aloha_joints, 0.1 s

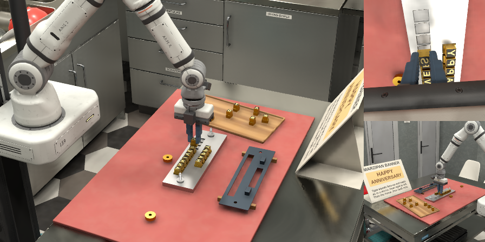R joints -18 36 113 0 31 107, 524 153 940, 1 0 -100, 100 3 1, 15. Torso joints 587. Base. Camera 1153 -1273 1982, -36 77 -53, 91 41 -2
[-0.319, 0.620, 1.980, -0.006, 0.536, 1.862, 0.14, 0.587, 0.000, 0.000, 0.000]

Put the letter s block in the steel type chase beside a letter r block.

[-0.320, 0.634, 1.979, -0.008, 0.523, 1.863, 0.09, 0.587, 0.000, 0.000, 0.000]
